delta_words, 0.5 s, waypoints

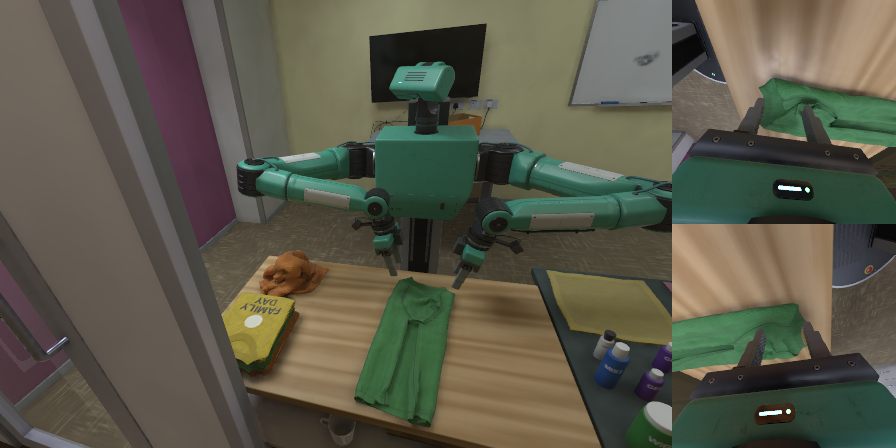R 139 573 771, 26 96 -10, 39 -1 92, 56. L 298 570 697, -26 96 10, -39 -1 -92, 56. Base. Camera 1458, -3 48 88, 100 7 0

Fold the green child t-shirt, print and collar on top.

R right 4 down 13 away 3 tipaway 0 L left 1 down 13 away 5 tipaway 0 B500500500
